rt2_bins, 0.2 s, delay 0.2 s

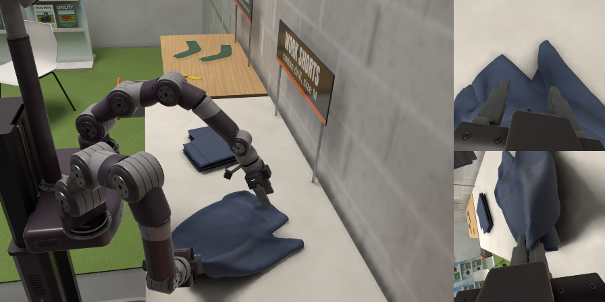R 353 -262 940, 41 71 -57, 3 -63 -77, 7. L 616 -35 963, 42 -16 -89, -37 -93 0, 60. Base. Camera 289 -1103 1857, 14 83 -54, 99 -16 2

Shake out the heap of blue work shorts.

0 128 128 128 128 128 128 249 94 131 126 136 141 112 93 128 128 128
